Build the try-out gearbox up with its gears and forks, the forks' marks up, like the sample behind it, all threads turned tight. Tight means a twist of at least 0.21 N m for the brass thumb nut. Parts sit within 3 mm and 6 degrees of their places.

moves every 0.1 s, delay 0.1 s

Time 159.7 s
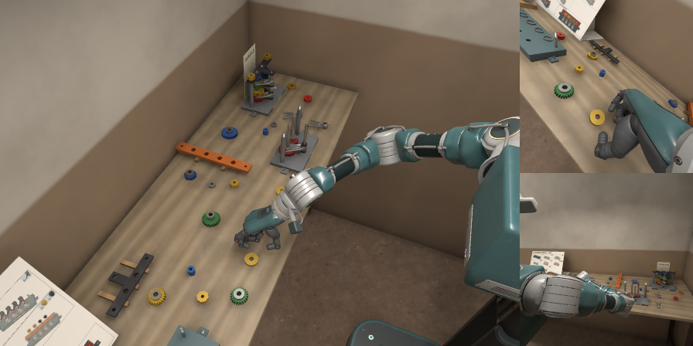C548 R498723380499598479400500505026t516518607i516576608m507543574r490540566l478540559e588684441

R500502500
hold
hold
hold
R496504495
R491509491
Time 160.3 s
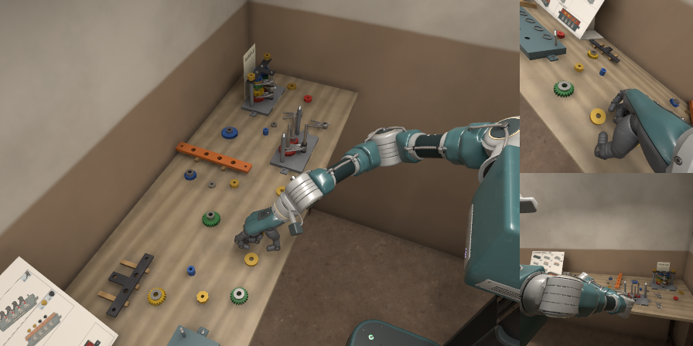C548 R498724380498598479400500506026t516518607i516576608m507543574r490540566l478540559e588685440

R490513490
R492514493
R496512496e496501496
R498508498500500500500
hold
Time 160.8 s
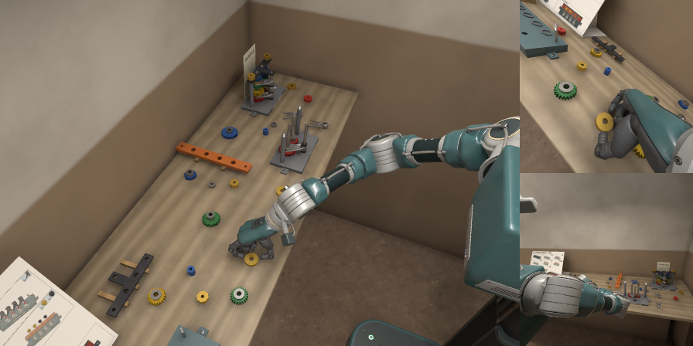C548 R494731377499598479400500506026t516518607i516576608m507543574r490540566l478540559e585687436

hold
hold
R501501498
R501503498
R501505499
R500505499
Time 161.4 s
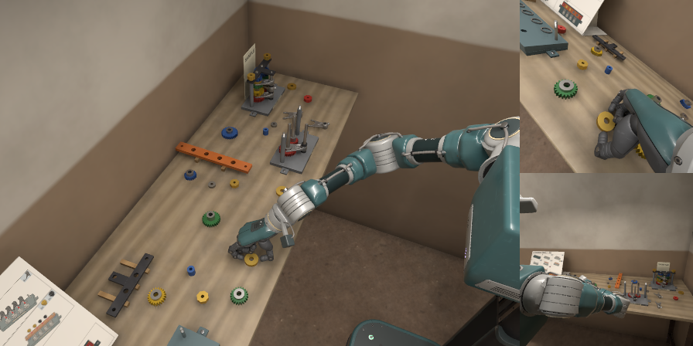C548 R494732376499598479400500506026t516518607i516576608m507543574r490540566l478540559e585687436

R500506499
R501500499
hold
hold
hold
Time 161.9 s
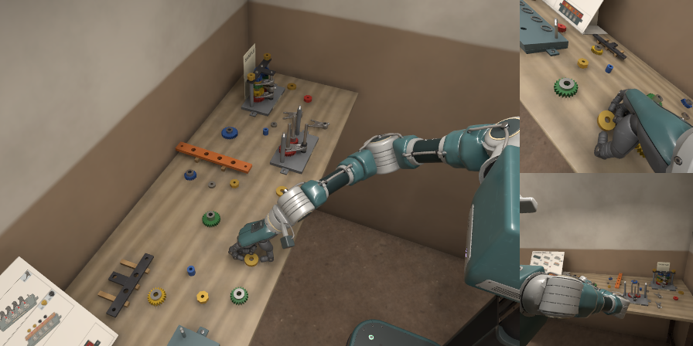C548 R494733377499598479400500506026t516518606i516576608m507543574r490540566l478540559e585687436

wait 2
R500499499t500504500i500496500
Rt501505500i501495500
Ri501495500
Ri500495500
Rt499497500i500499500
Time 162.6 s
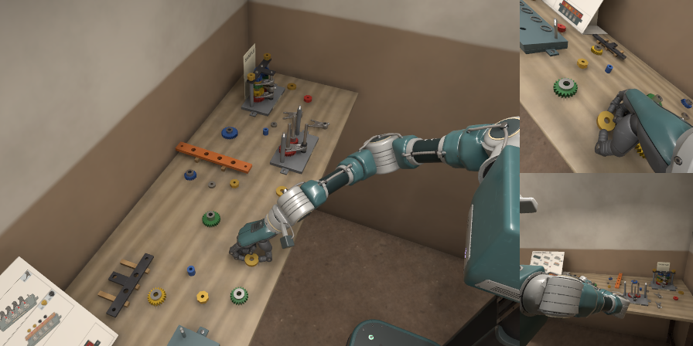C548 R494733377499598479400500506020t517522607i517571608m507543574r490540566l478540559e585687436

Rt499501499i500497498m500500499r500500499
Rt500505498i501494497m500500497r500500497l500500497
Rt500507498i501492497l501500497
Ri501493498m500500497r500500497
Rt501508498i502491497m500500497r500500497l501501498
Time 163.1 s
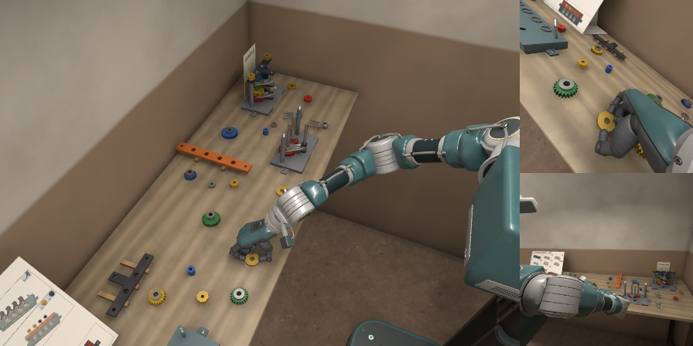C548 R494733377499598479400500506019t517522606i517569607m507543571r490540564l479540557e585687436

Rm500500497l500500498
Ri501490497m500500497r500500497l500500498
Rm500500497r500500497l500500498
R501496499
R501485499t499508497m500500497r500501498l500501498
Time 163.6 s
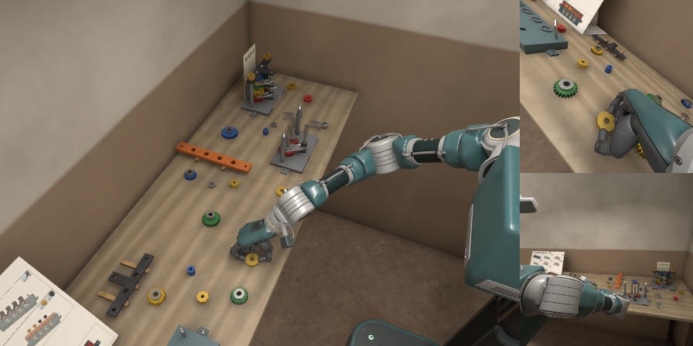C548 R494733377499598479400500506018t518523607i517569608m507543567r490540559l479540554e585687436

R501470501
R503457507
R507454519500498500500i502490496m500501499r499501499l500501499
R511462537500496500500
R516473552501494500500e525475536
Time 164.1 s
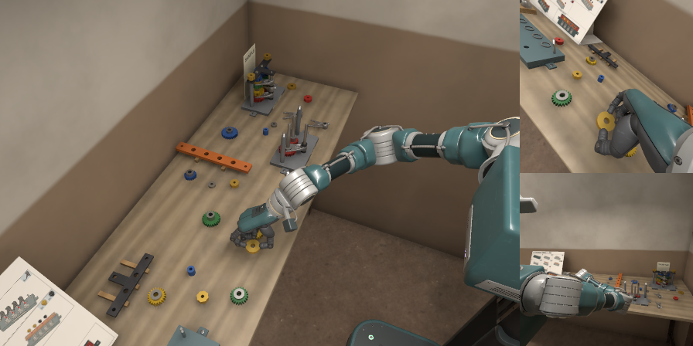C548 R495717380499598479400500505018t518523607i517569608m507544564r490541557l478541552e585681441

R518480559501493499500m500501499r500501499e532474536
R518482561500493500500e535475532
R518484560500494500500
R518483560500494500500
R517483560500494500500
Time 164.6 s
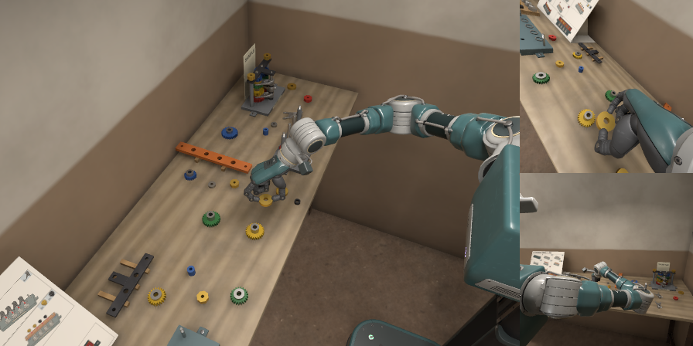C548 R503706411501598480400500493019t518523607i517569608m507545563r490542556l478542551e601669458

R518483561500493500500
R518483561500493499500
R518483561500494499500
R518484560501494500500
R518484559501493500500
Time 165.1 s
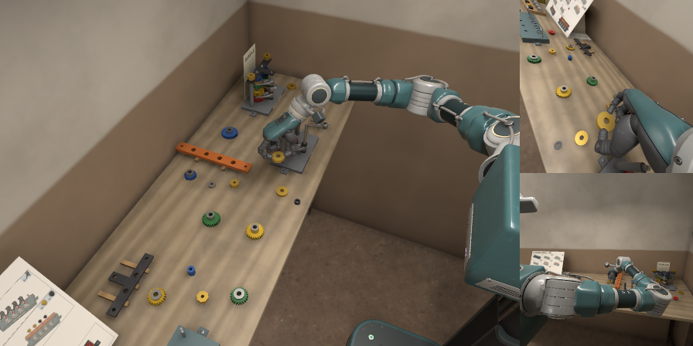C548 R513697444504598479402500482019t518523607i517569608m507545562r490542556l478542551e615660466

R518484558501493500500
R516487554500494500500
R514493545500495500500
R510500533501496500500e494495501
R506506518
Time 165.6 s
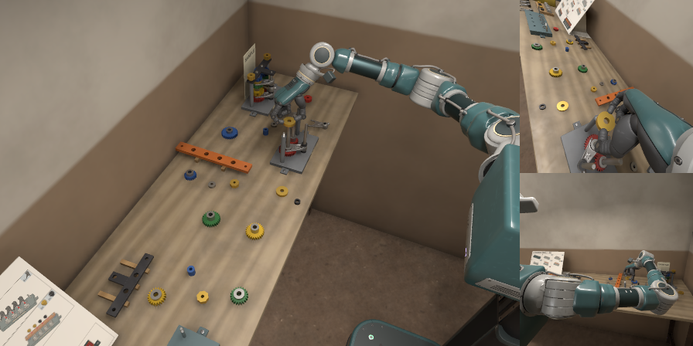C548 R521691473506598479404499471019t518523607i517569608m507545562r490542556l478542551e617655467

R503508506
R501507499
R501505498
R501503498
R501502499
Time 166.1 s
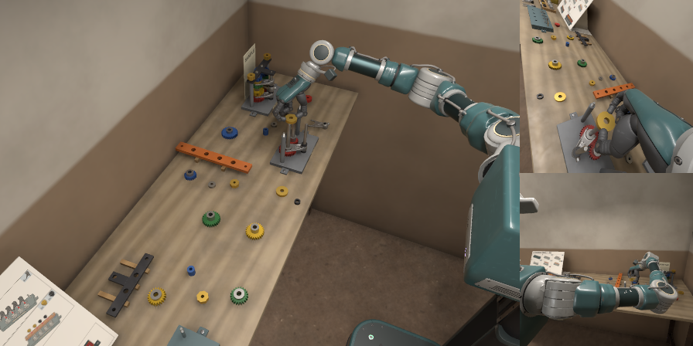C548 R522695478506598481405500469019t518523607i517569608m507545562r490542556l478542551e617655467

R500502499
hold
R501501498
hold
hold
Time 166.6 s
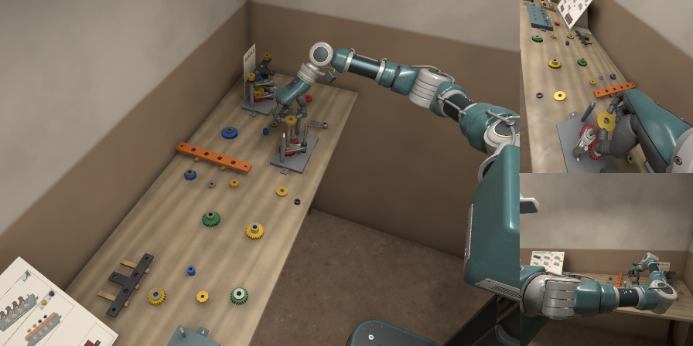C548 R522696478506598481405500469019t518523607i517569608m507545562r490542556l478542551e617656467

hold
hold
R499502499
R499504499
R499504499
R500503499
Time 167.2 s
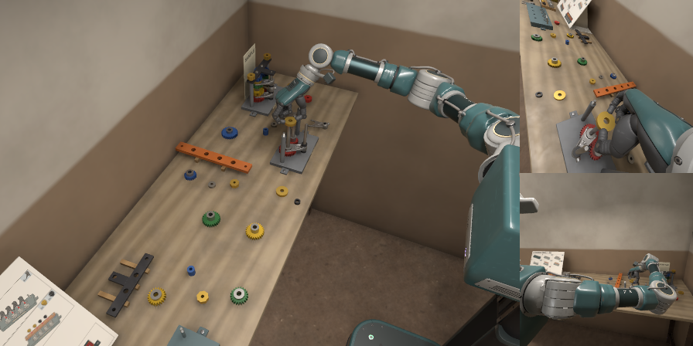C548 R522697479506598481405500470019t518523607i517569608m507545562r490542556l478542551e617656467

R501502498
R501502498
Rt498508497r500501499
R500502498
R501503498
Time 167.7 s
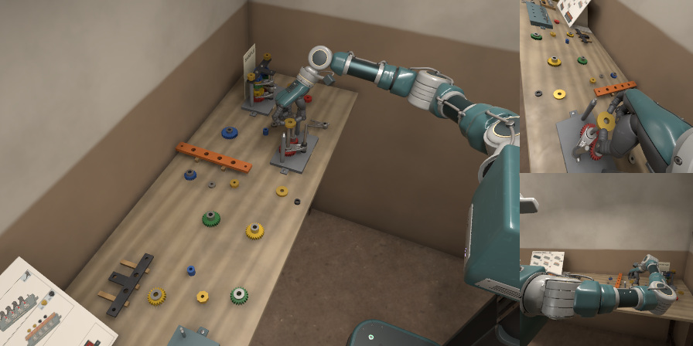C548 R522699479506598481405500470019t517523607i517569608m507545562r490543556l478542551e616657467

R501504499
hold
hold
hold
R501508499
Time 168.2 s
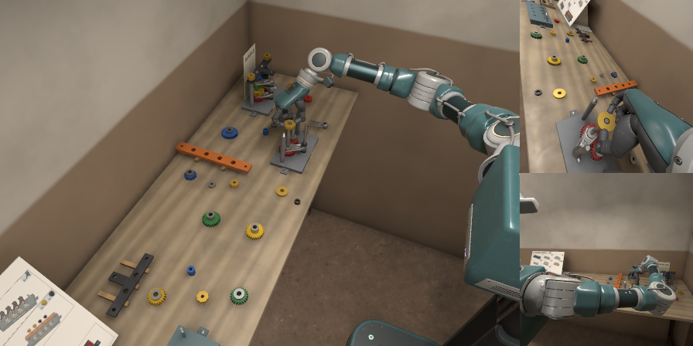C548 R522700479506598481405500469019t516523607i517569608m507545562r490543556l478542551e616657467

R501518499
R501528499
R501530499
R501526499
R501518499
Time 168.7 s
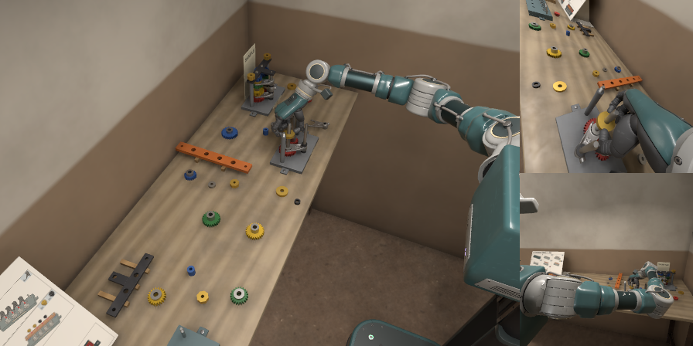C548 R522712479506598480405500469019t516523607i517569608m507545562r490543556l478542551e616661465

R501512498
R501509499t500506498i501492497
R501505499t500502499i500497499
Rt500499500i500501500
Rt500498500i500501500
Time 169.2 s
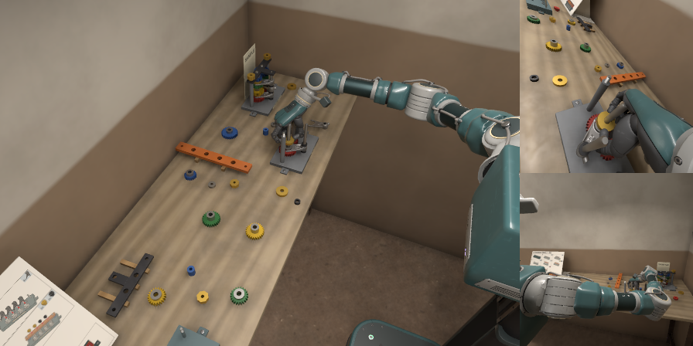C548 R522718479506598480405500469019t516523607i517570608m507545562r490543556l478542551e615664464

Rt499497500i500502500
R501499498t500496500i500504500m500499502r500499501l500499501
Ri499505500m500499505r500499502l500500503
Ri499504499m500499506r500498506l501498505
Rm500500506r500499504l500499503
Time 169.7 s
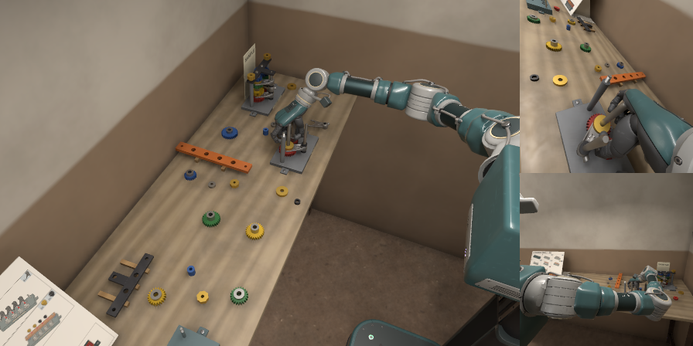C548 R522718479506598481405500470026t516519607i517575608m507544566r490542557l478541553e615664464

Rm500500506l501498505
Rm500500505r500498503
Ri500499500r500498503
Rr500499503l500500502
hold
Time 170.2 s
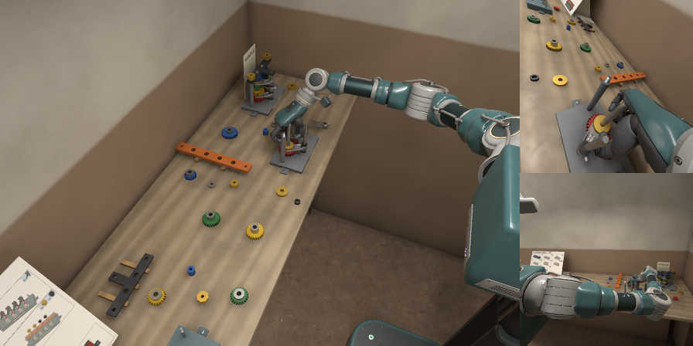C548 R522718479506598481405500469026t516519607i516575608m507544574r490539564l479539559e615664464

Rr500501502
R500497499t500503500i500497500r500501502
R501486498t501505500i501495500
R501472498t500501500i500499500
R501458499t500502499i500498499m500500499r500500499l501500499e501483506
R500451497t500499500i500499500m500500501r499500500l501500500e499479507
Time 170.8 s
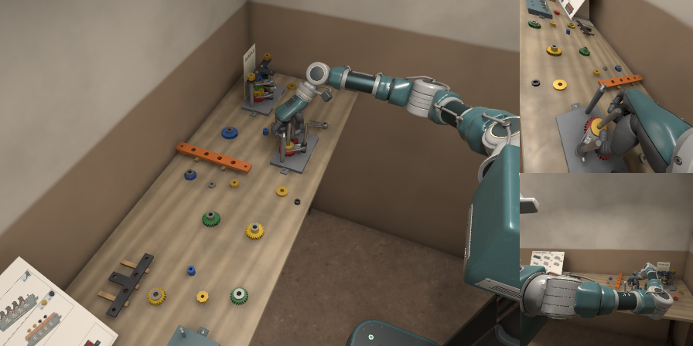C548 R522710479506598481405500469021t516521607i517572607m507544574r490540566l478539560e616662465

R497450490t500498500i500499500r499500500
R493456480500499500500t501503499i501495499m500500499r500500499l500500499
R485477463500498500500t500501500i500499500m499500500r501500500l500500499
R478500449499498500500t500504499i500497499m500500499r500500499
R475514440499497499500t500501501i499502501m500500501r500500501l500500501
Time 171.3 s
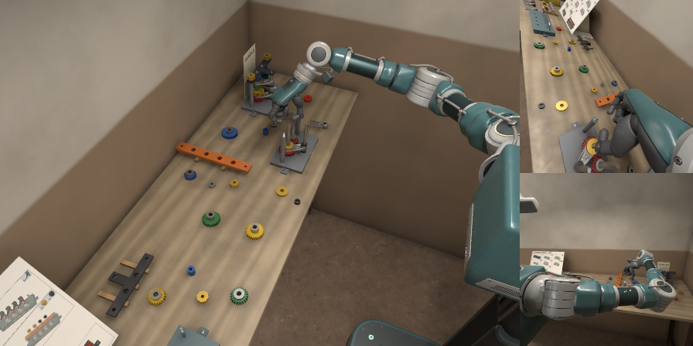C548 R518692468506598481405500468018t517523606i517569607m506544574r490540565l479539559e615655467

R474516440500497500500i500502501
R474516440
R475516440500498500500e476511489
R476516440500497500500
R475515440500497500500
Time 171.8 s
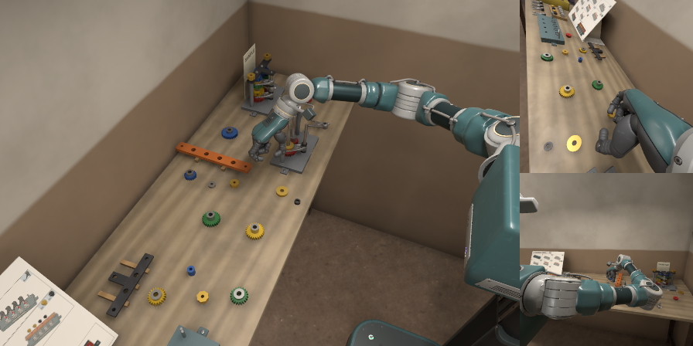C548 R504700437508598481407501464018t517524607i517570608m506544574r490540566l478539560e604662462

R474516440
R474516440500498501500
R475516441500497501500
R475516441500497500500e466509474
R475515441500498500500
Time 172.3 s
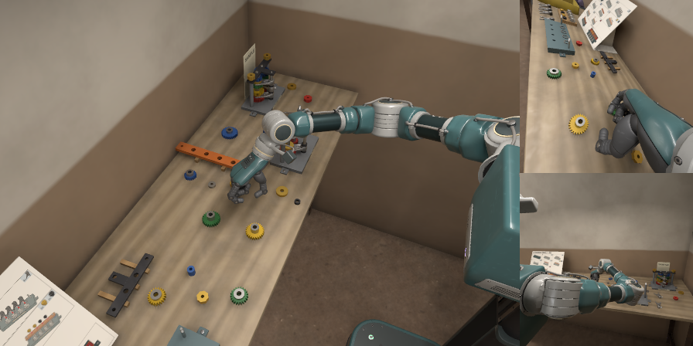C548 R490709406509598481409500459018t517524607i517570608m506544574r490540566l478539560e587669452

R475515441500498501500
R476515442500498501500
R477515446500498500500
R481512454500498500500
R485510463
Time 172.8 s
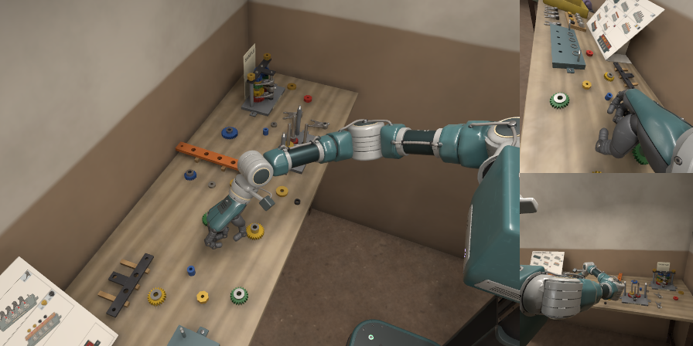C548 R477717377510598481410501456018t517524607i517570608m506544574r490540566l478539560e570673434

R490506475500499501500
R495503485
R498501493
hold
hold
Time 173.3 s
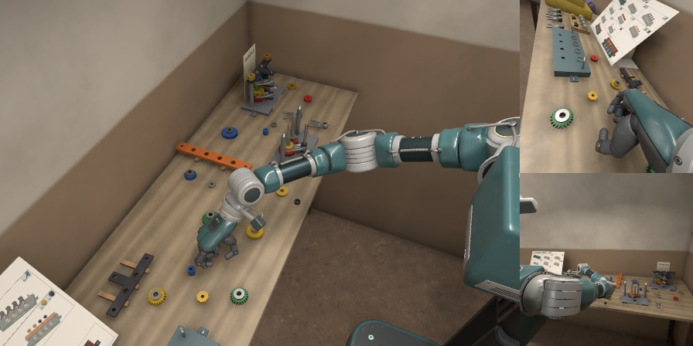C548 R473720368510598481411500454018t517524607i517570608m506544574r490540566l478539560e564674424

hold
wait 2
B506506500
B515517500
B527529500
B535537501
